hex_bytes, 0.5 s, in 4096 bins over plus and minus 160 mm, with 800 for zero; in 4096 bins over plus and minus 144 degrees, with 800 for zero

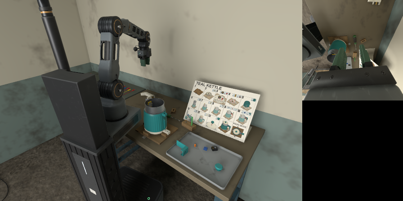R -62 338 1206, -1 100 1, 58 0 81, 37. Base. Camera 736, -3 47 88, 100 6 0

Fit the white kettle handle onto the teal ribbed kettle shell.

9F7A55AEB81788CA759B5800800800
